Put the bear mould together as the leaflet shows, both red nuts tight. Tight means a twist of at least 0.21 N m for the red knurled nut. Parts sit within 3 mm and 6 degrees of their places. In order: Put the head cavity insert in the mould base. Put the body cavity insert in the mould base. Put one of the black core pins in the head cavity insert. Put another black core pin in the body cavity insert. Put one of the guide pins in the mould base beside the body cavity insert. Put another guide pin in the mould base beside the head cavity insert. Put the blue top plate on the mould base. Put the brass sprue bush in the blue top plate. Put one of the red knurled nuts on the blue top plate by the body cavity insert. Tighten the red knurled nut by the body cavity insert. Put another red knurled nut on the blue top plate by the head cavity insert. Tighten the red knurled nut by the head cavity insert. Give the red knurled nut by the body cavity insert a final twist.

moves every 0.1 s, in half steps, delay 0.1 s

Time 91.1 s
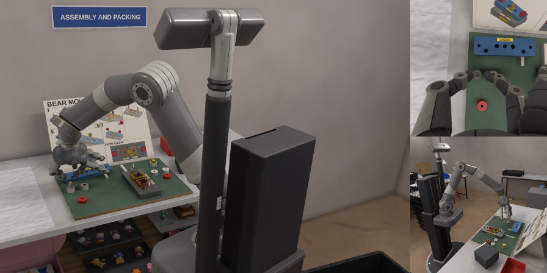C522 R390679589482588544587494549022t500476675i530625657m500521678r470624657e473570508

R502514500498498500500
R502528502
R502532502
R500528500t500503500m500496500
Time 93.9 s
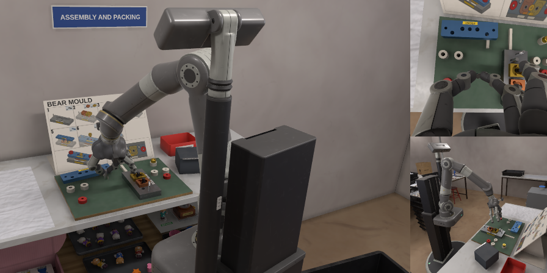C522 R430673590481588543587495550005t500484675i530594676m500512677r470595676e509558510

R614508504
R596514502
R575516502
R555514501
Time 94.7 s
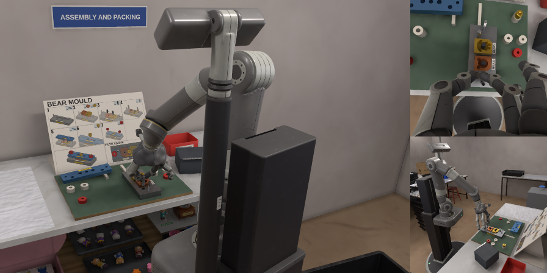C522 R456678591481588543587494549005t500484675i530594676m500512677r470595676e531558510

hold
hold
R500508502
R502516502
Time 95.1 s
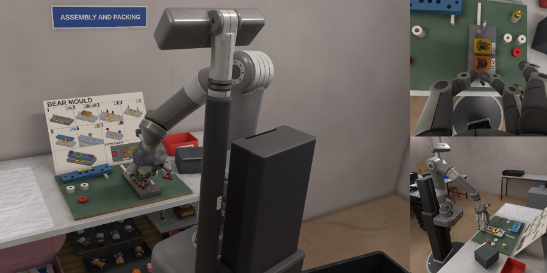C522 R456679591482588544587494549005t500484675i530594676m500512677r470595676e530558510

R502516500
R502510500
R500508500
R500508500
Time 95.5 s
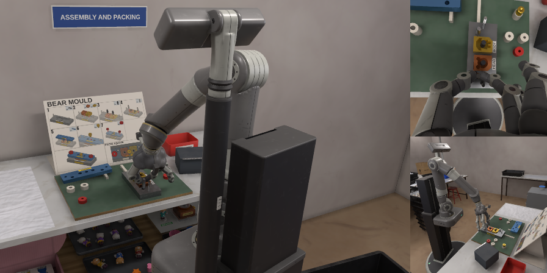C522 R456681591482588544587494549005t500484675i530594676m500512677r470595676e527558510

R500510500
R502512500
hold
hold
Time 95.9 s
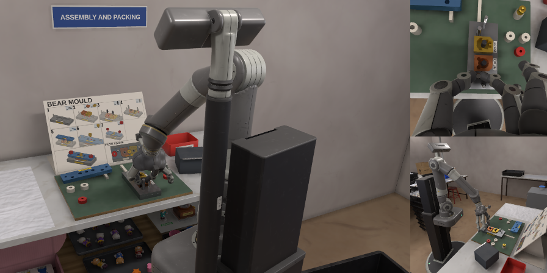C522 R456682591481588544587494549005t500484675i530594676m500512677r470595676e526558510

R502504500
R502496498
R502492500
R500490500
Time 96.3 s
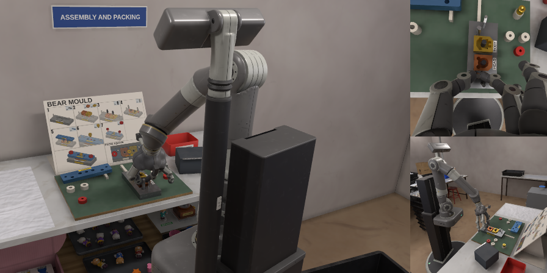C522 R457681591482588544587494549005t500484675i530594676m500512677r470595676e527558510

R500492500
hold
Rm500472486
hold
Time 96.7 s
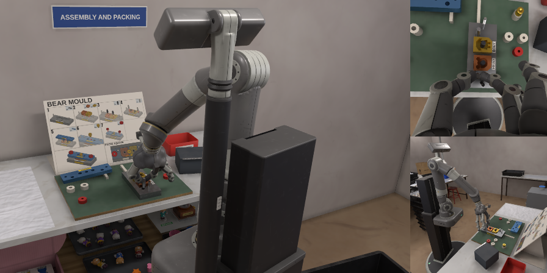C522 R457680591482588544587494549005t500484675i530594676m500512677r470595676e528558510

hold
R500504500
R500506498
R500508498
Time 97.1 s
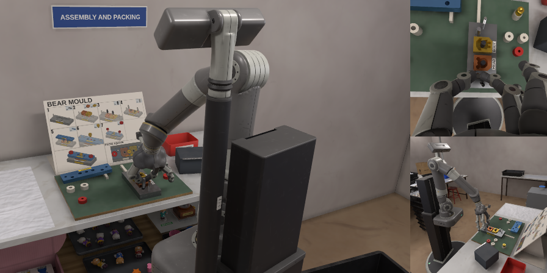C522 R457681591482588544587494549005t500484675i530594676m500512677r470595676e527558510

R500508500
R500510500
R500510500
R500512500
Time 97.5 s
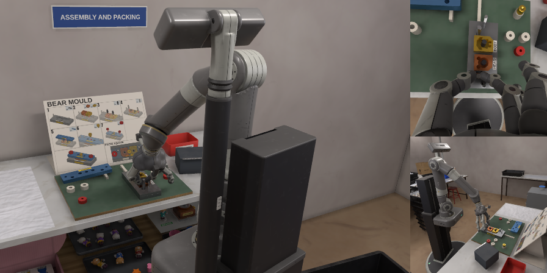C522 R456682591482588544587494549005t500484675i530594676m500512677r470595676e526558510

hold
hold
R502504500
R502496498
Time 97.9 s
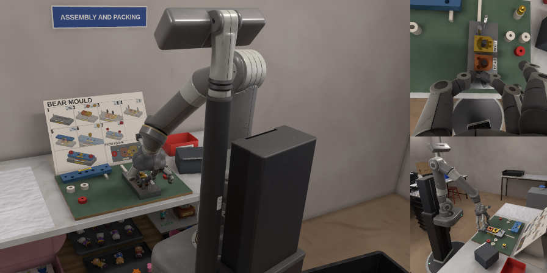C522 R456682591482588544587494549005t500484675i530594676m500512677r470595676e526558510

R500492500
R500490500
R500492500
hold
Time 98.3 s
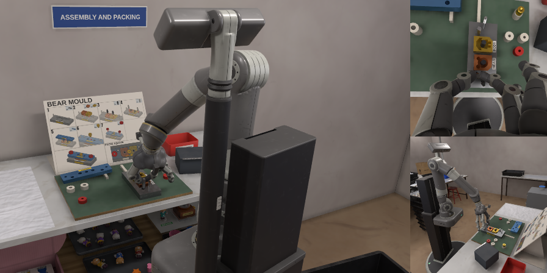C522 R457680591482588544587494549005t500484675i530594676m500512677r470595676e528558510

hold
hold
R500504500
R500506500
R500508500
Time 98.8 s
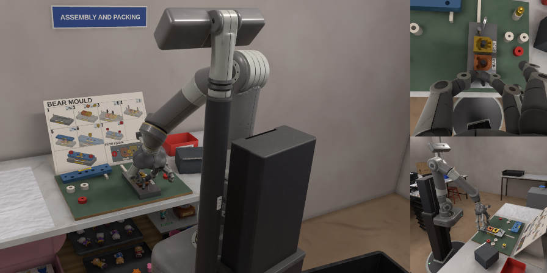C522 R456681591482588544587494549005t500484675i530594676m500512677r470595676e527558510

R500508500
R500510500
R500510500
R502510500
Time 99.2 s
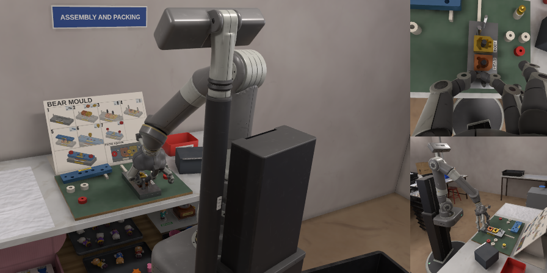C522 R456682591482588544587494549005t500484675i530594676m500512677r470595676e526558510

R502510500
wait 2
R502504500
R502496500
R500492500
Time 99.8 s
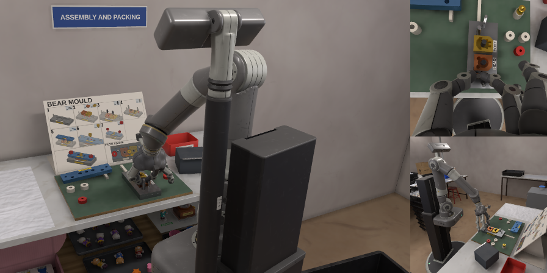C522 R457682591482588544587494549005t500484675i530594676m500512677r470595676e527558510

R500490500
R500492500
hold
hold
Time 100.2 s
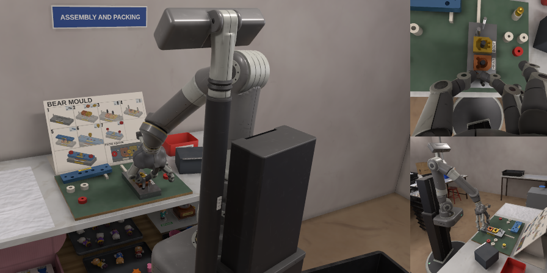C522 R457680591482588544587494549005t500484675i530594676m500512677r470595676e528558509

hold
R498504500
R494508499
R494508499
R498508500
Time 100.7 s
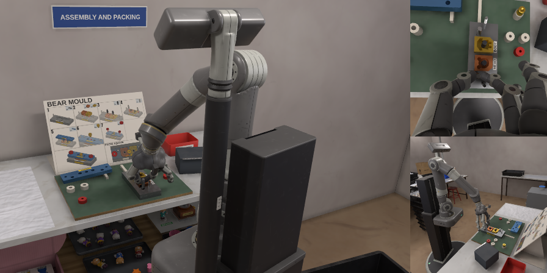C522 R456681591482588544587494549005t500484675i530594676m500512677r470595676e526558510

R502510500
R502510500
R500506500
hold
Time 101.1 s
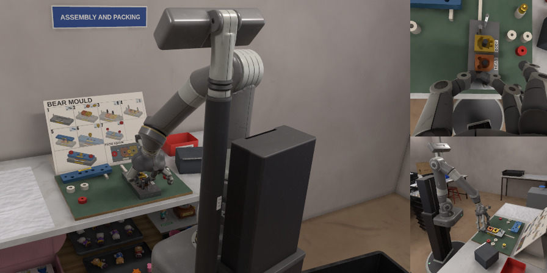C522 R456683591482588544587494549005t500484675i530594676m500512677r470595676e524558510

hold
R500502500t500515494m500479491
R500504500t500505498m500492497
Rt500499500m500501500
Rt500498500m500502500
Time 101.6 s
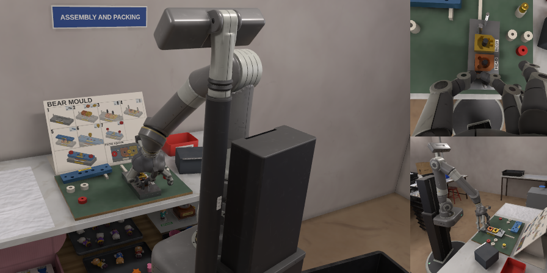C522 R456684591482588544587494549008t500483675i530594676m500514678r470595676e523558510

Rt500497500m500503500
Rt500497500
Rt500497500i500504498m500503500r500504498
Rt500498500i500512495m500503500r500511494
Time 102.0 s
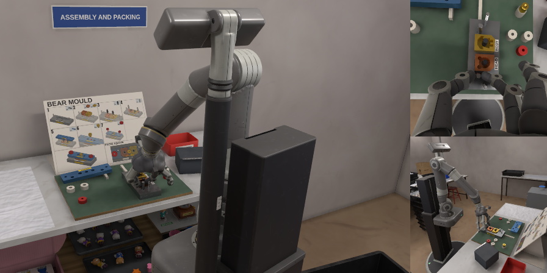C522 R456684591482588544587494549014t500480675i530594676m500517678r470595676e523558510

Ri500520489m500503500r500517491
R500494500t500499500r500516490
R500488500i500516489m500502500r500515490
R500482500t500499500i500512491r500513490
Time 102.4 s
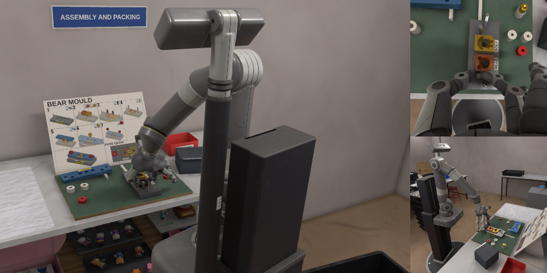C522 R456682591482588544587494549018t500479675i530614665m500520678r470613666e525558510

R498480502498498498500t500495500i500510493m500505500
R491480506500480490500t500487500i500506495m500513500r500507495e514502509
R481482510504458482500t500479500m500520500r500504497
R475486513505448478500t500478500m500521500
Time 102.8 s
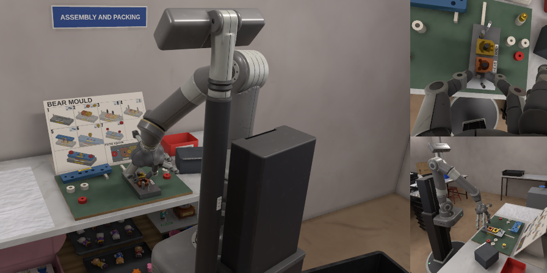C522 R454678592481589541577487562038t500469676i530624658m500530678r470624657e527558511

R475490513503446476500
R477492511503444476500t500491500
R479494512504446480500
R479496512504448482500
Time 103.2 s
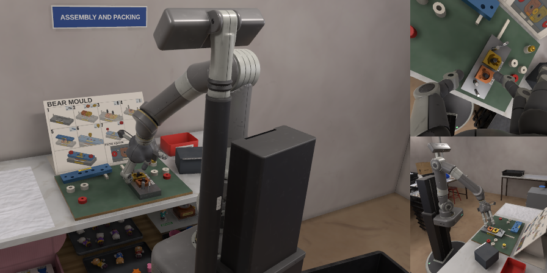C522 R448676594481591536543475587067t500454675i530624657m500544678r470624657e521558512

R477496513504448482500
R479496512506448483500
R481496512506448483500
R479498512506448483500
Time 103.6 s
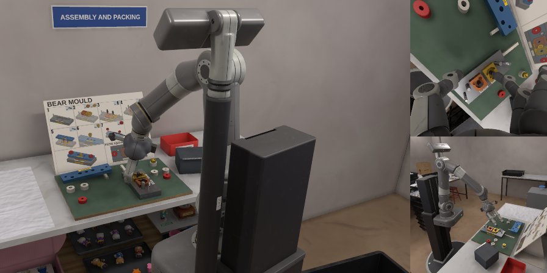C522 R444675597480593531503469595068t500453676i530624657m500545678r470625657e511559511

R475500513506444483500e458506503
R475498513505442485500
R476496517505436485500
R472498515506434483500
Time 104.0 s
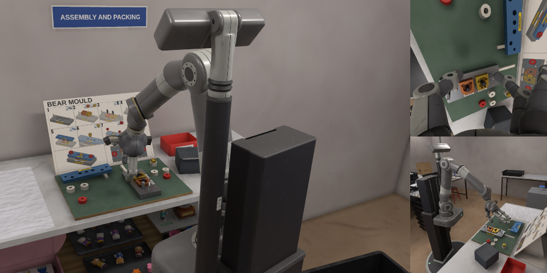C522 R438675600479594526458467585068t500453676i530624657m500545678r470625657e502560512

R472500515508432483500
R472500517507430485500
R470500518507426487500
R468500518507424487500
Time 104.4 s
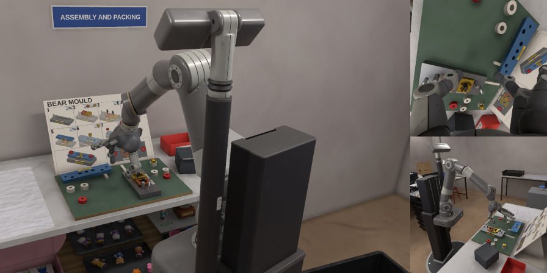C522 R431675603478596519417471548068t500453676i530624657m500545678r470625657e494562517

R468502518509424488500
R468502518508424490500
R468502518508424491500
R470502518509424494500
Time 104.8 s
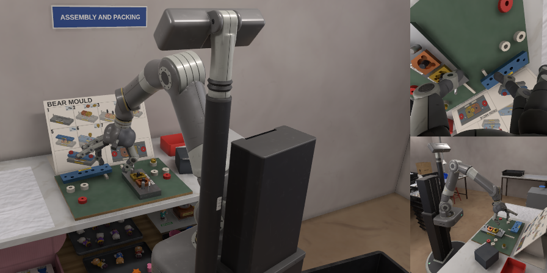C522 R424676607477597512403478492068t500453676i530624657m500545678r470625657e488566524

R470502518509424496500
R467502520509424496500e474518535
R465506519509424496500
R464506517511422498500
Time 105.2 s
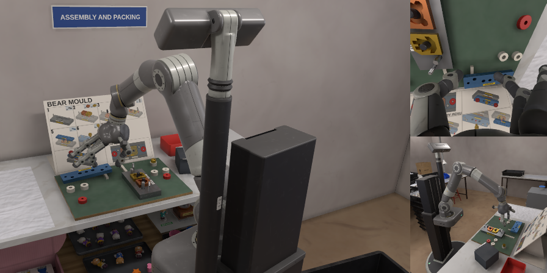C522 R417676611476597505423484438068t500453676i530624657m500545678r470625657e483570532

R467506520510424500500
R467508522510424502500
R463510521509424504500
R465510519509426504500
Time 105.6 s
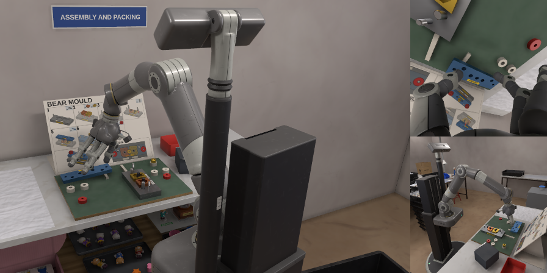C522 R409678615475597497471490405068t500453676i530624657m500545678r470625657e480575542

R472510515509442504500
R479508510507460504500
R484508507503470503500e511514533
R486508507503472503500e530516549
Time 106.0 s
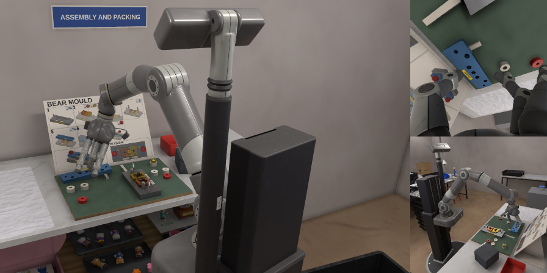C522 R404680617475597493507495400068t500453676i530624657m500545678r470625657e479580550

R488508510503474503500e542520560
R481508510503474505500e542526564
R477514511503474505500e535534567
R484512509503482503500e523528546
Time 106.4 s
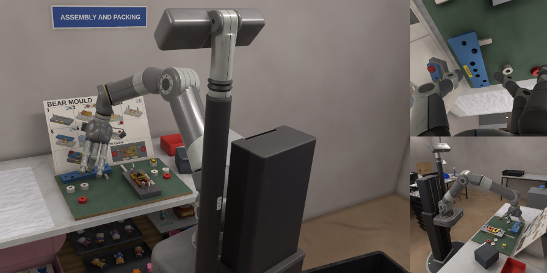C522 R400683619474596490528498404068t500453676i530624657m500545678r470625657e488585564

hold
R498498498
hold
hold
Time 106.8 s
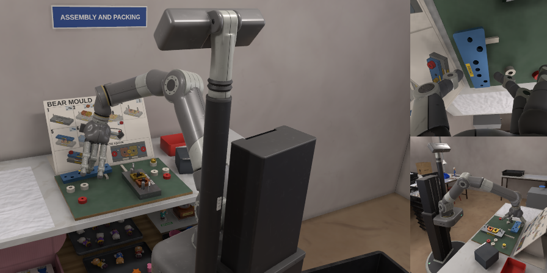C522 R399683620474596490530499405068t500453676i530624657m500545678r470625657e489587566

hold
R492506498502500490500
R486514497506502481500
R485524495506502483500
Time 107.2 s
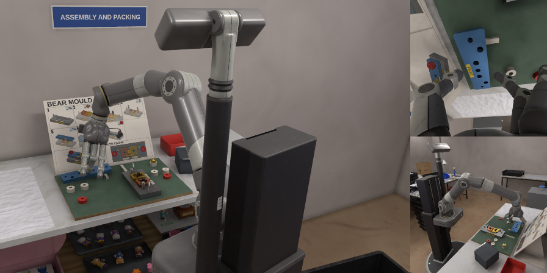C522 R398685620481598492530498404068t500453676i530624657m500545678r470625657e484589565

R492526498504500489500
R498526502
R498522500t500504500m500496500
R500514498t500505500m500495500
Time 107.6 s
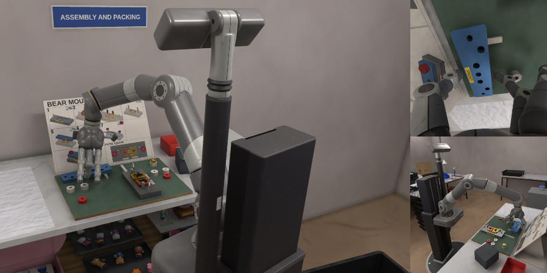C522 R397690620486599494530498404068t500454676i530624657m500544678r470625657e480591566

R502506500
Rt500505500m500495500
Rt500505500m500495500
Rt500505500m500495500
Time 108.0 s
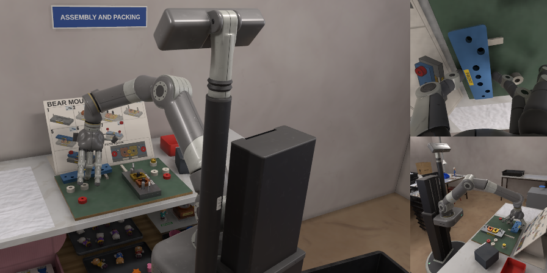C522 R397691620486599494530499404056t500459676i530624657m500538678r470625657e480591566

Rt500499500m500500501
Rt500507499i500498502m500488498r500497502
Rt500515497i500493506m500476494r500494505
Rt500522494m500467489r500493506
Ri500492506r500492506
R500496500t500523494i500492506m500467489r500492506
